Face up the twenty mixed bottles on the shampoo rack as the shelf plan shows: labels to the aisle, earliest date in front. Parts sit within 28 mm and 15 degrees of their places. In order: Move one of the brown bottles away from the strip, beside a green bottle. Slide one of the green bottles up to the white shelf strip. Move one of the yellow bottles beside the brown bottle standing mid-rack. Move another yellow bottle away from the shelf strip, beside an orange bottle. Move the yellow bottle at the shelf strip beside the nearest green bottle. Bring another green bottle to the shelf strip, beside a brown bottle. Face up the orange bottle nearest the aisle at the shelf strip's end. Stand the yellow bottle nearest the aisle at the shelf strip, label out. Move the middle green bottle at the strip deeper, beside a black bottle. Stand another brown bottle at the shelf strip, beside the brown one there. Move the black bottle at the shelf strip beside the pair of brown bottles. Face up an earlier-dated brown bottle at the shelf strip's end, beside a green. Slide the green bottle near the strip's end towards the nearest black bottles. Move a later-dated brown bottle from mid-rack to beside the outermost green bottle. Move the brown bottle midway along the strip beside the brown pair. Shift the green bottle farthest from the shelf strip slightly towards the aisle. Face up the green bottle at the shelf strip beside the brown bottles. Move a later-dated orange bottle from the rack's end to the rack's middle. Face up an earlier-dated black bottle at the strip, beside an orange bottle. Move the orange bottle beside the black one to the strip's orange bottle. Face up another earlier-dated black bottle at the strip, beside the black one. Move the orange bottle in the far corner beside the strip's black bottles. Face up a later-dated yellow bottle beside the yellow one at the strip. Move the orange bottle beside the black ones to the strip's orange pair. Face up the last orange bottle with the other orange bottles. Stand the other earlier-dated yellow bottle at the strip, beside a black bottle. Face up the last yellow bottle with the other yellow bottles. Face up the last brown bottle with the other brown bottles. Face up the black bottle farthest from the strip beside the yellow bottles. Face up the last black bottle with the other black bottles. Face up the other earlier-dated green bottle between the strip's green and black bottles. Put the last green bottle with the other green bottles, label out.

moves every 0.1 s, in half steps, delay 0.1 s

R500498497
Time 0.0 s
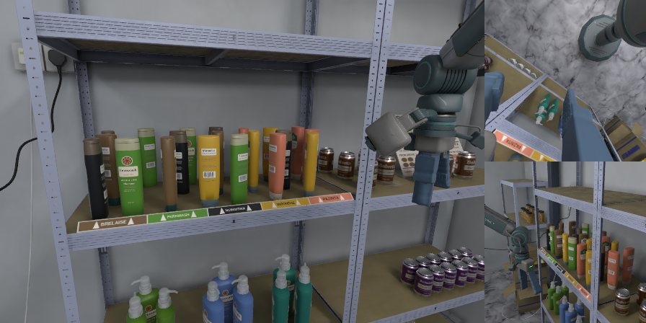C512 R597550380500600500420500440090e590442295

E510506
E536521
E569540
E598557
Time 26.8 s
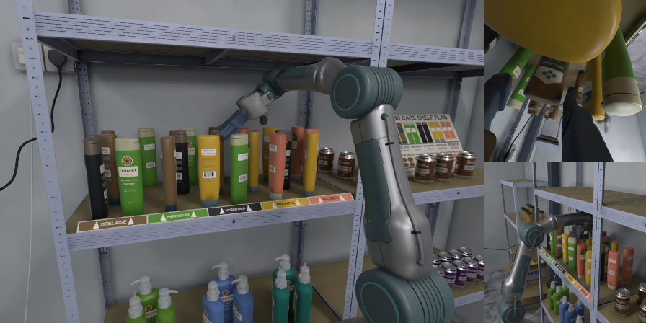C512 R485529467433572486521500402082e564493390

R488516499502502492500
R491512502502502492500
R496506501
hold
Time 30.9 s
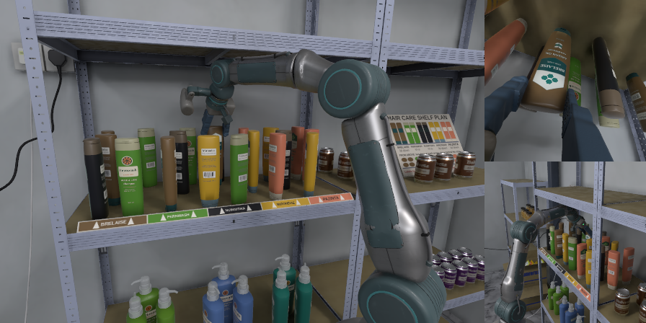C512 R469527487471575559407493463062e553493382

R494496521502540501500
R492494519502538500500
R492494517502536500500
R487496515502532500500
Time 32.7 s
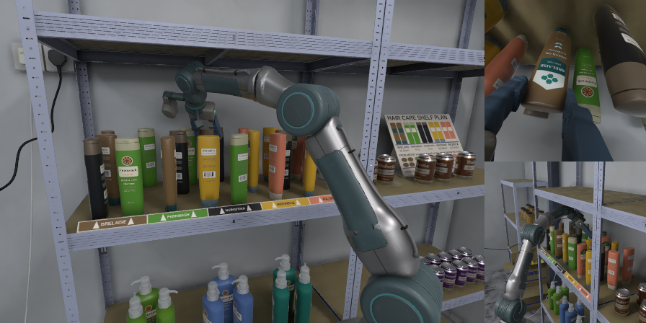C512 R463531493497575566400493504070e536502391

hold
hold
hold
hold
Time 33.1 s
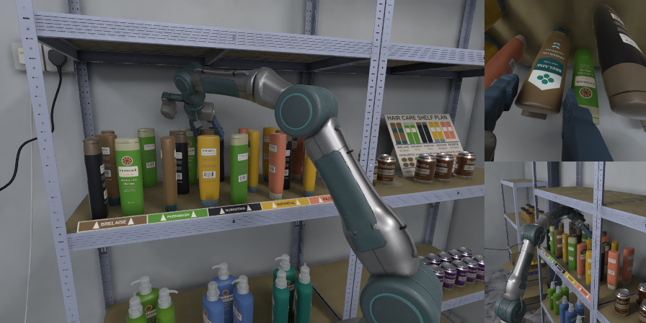C512 R463531493497575566400493504074e536503391

hold
R504480485508500497500
R504462473515502494500
R503448461519502494500
R504448461521500493500
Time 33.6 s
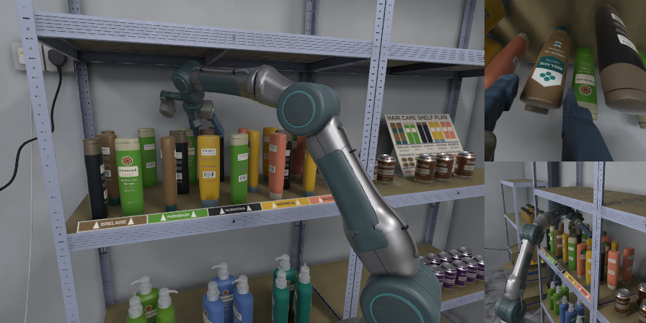C512 R463526490499570571400495504074e537500387

R506450459521498494500
R510454455520496494508
R525466448514488495500
R542480440508478498500
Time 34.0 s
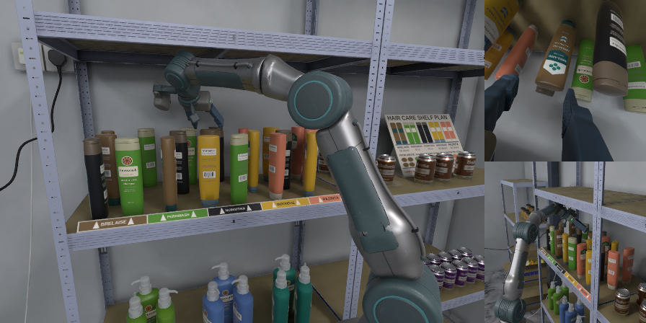C512 R464517481500559581400499501074e544495377

R559490431502468500500
R566496425500464502500
R569498423498462500500
R569498422498460500500
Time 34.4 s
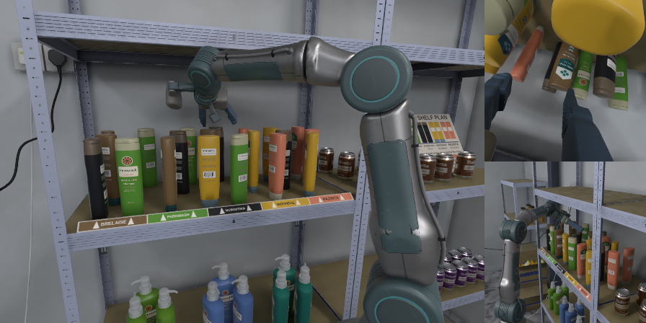C512 R476516467482556580403500478082e570487362

R567498424498460499500
R569498425498462499500
R566498429498464499500
R562498434497466501500
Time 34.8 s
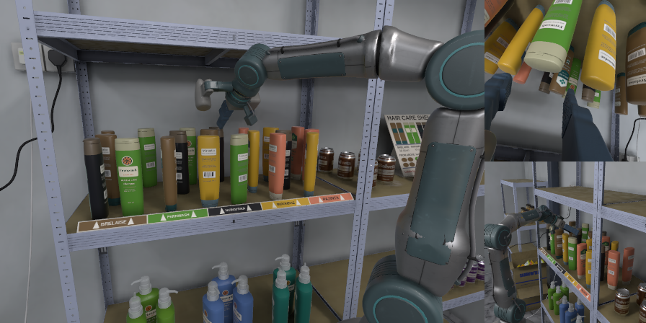C512 R490516451460556572413501451082e593489346

R552498445496472500500
R539498459498478499500
R520498477
R506498492498496499500
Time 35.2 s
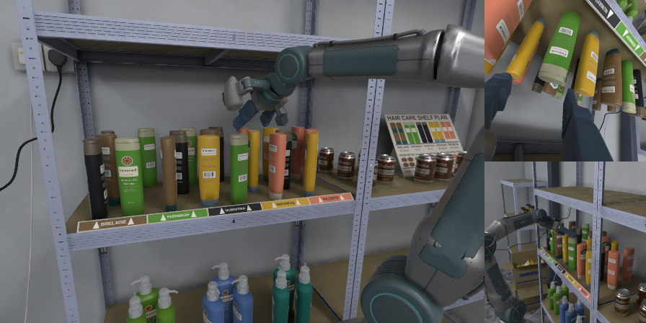C512 R499516440447557563424500435082e601492335

hold
hold
hold
hold
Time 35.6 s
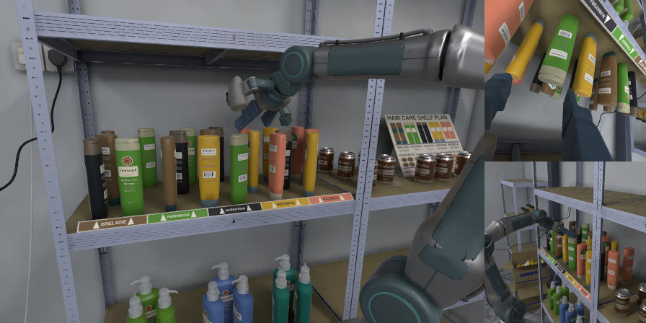C512 R500516440447557562424500435082e601492335

R492514506497500495500
R484532515491500489500
R479544521487500488500
R480544522487500488500
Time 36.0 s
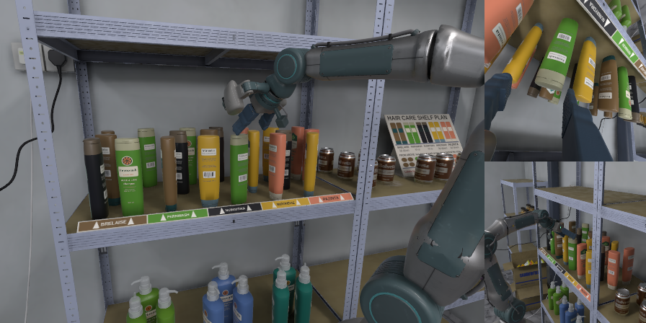C512 R497522443450564559424501435082e596490340

R483538519488498489500
R484534518488500489500
R489528515490500491500
R494522513493500493500
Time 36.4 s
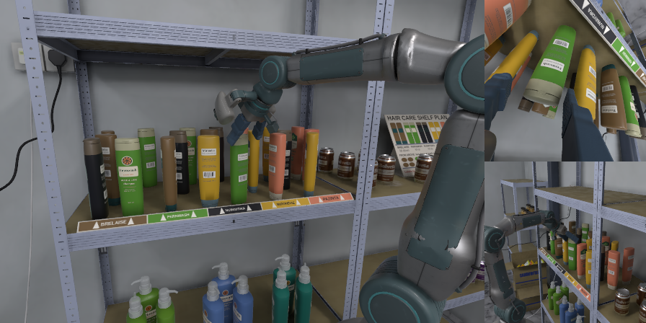C512 R493529447455573552424501435082e588488347

R502516513494500495500
R503510511
R503504505499500499500
R503500500
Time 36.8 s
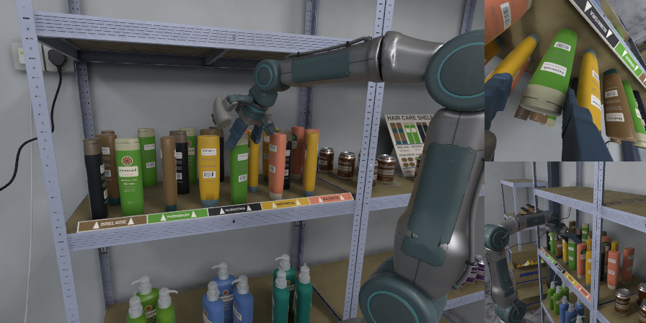C512 R493532450457575550424501435082e586487349

hold
R501498499500500500460
R501498499500500500460
R501498499500500500460
hold
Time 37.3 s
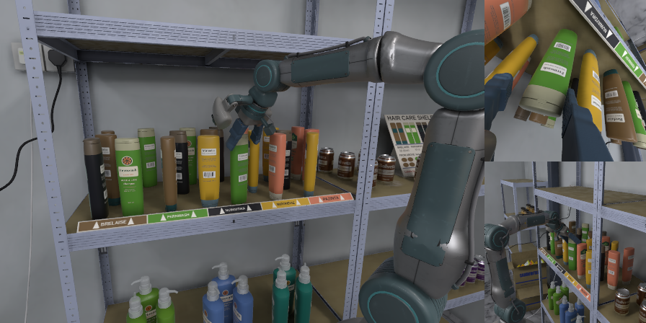C512 R493532450457575550424501434064e585487349

R503498500500500500460
R501496499500500500490
R501494499500500500490
R501482499500500500490
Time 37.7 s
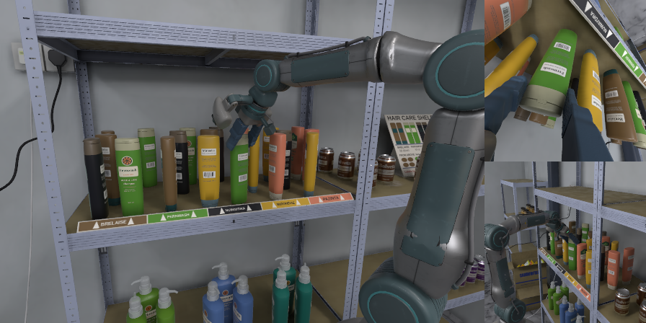C512 R493532450457576550424501434063e585487349

R503470497
R503474497
R503486497
hold
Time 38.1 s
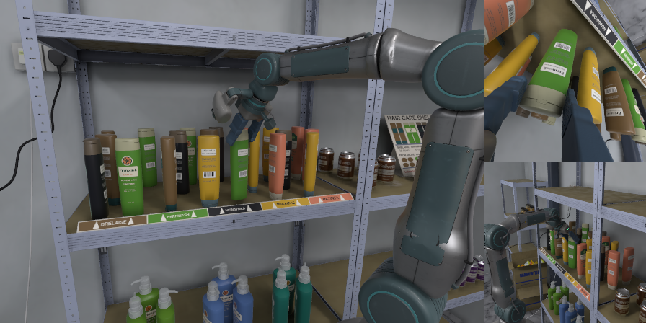C512 R493529450457576549424500434063e585487350

hold
hold
R515496492503508500500
R525496484503518500500
R529496475501526498500
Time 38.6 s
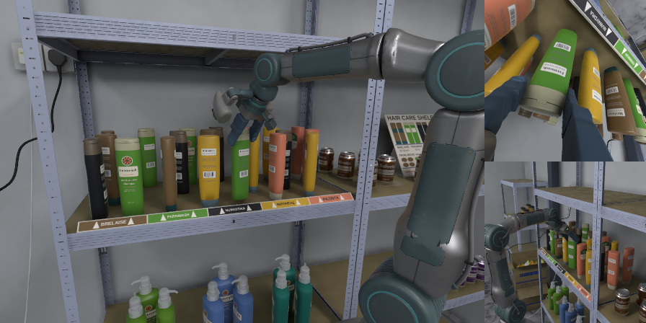C512 R495529449460575553421501439063e587488348

R525496471501528498500
R517500476501522498500
R512504482500516500500
R506508490500510500500
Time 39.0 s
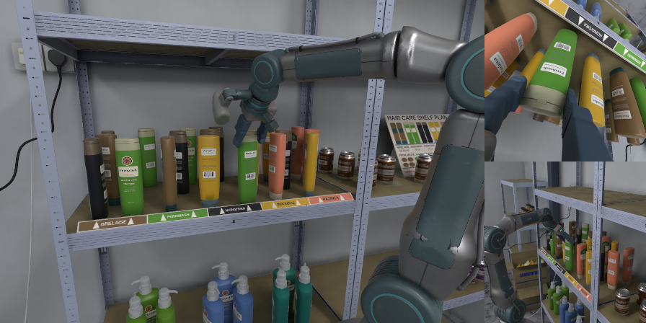C512 R499530444470575559412501453063e591488347

R503510495
R502510496
R504508497
hold
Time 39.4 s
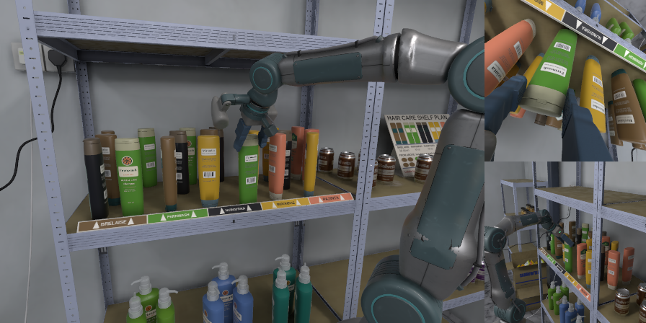C512 R499532444471575559411501455063e591488346

hold
R501498498
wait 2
R497500496500500500514
R496500495500500500512
R496500495
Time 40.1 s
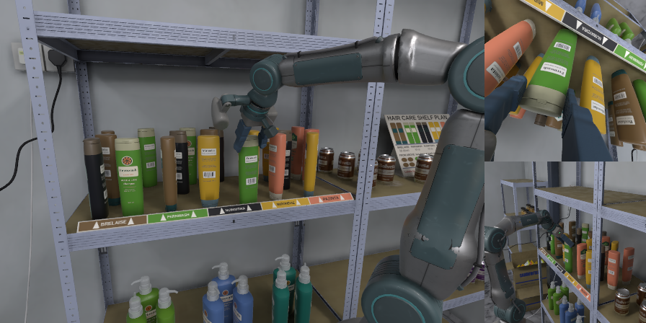C512 R499533444471575559411501455070e591488347

hold
hold
hold
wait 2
R508480486507500504500
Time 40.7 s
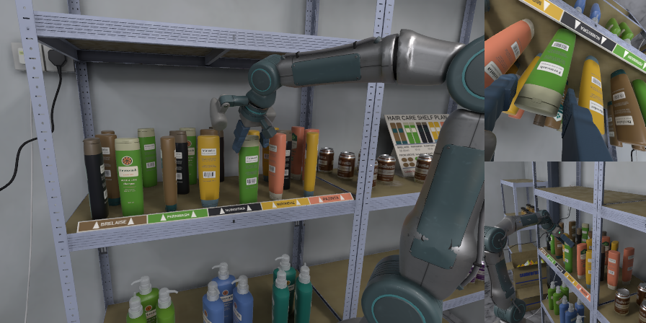C512 R498533443471575559411502455076e591488347

R513460475514500508500
R519448465518500509500
R518448467519500510500
R520448467519500510500
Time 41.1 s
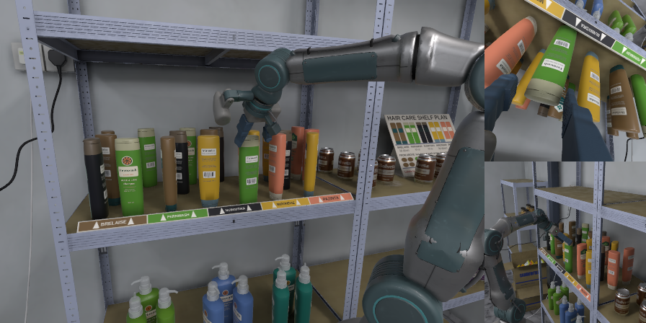C512 R501525438468568566411501455076e600490342

R527450471518502510500
R544462481512512507500
R566478492507522504500
R587490500504530502500
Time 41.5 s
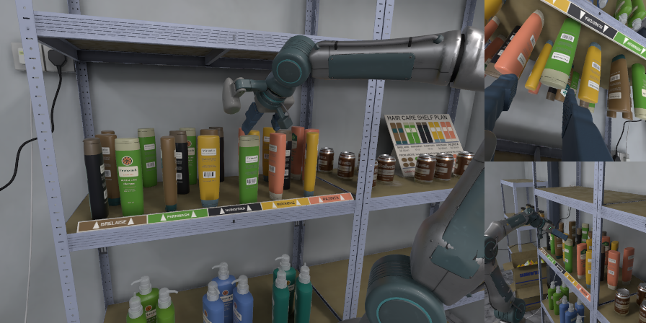C512 R508516434468558575408501460075e611494339

R602498505502534501500
R609504505498538499500
R604514499496536499500
R576542477490524498500
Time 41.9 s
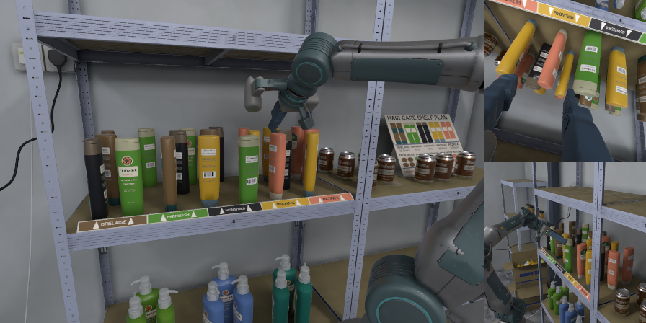C512 R529517434487557581401500484076e617498333

R543572455484512496500
R518594462480504496500
R506604482478502498500
R498610500476500498500
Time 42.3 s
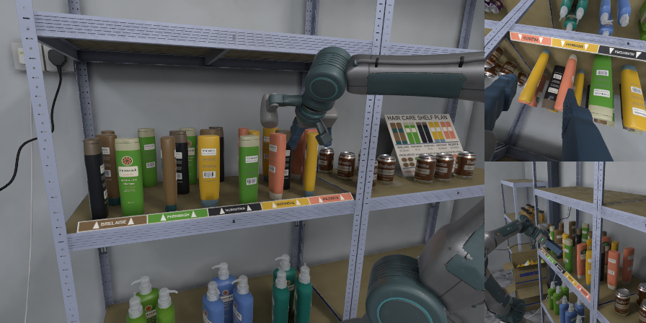C512 R538533428493566575400500491076e621500330

R493610507476500496500
R493610509476500498500
R495608510476500498500
R497602510478500498500
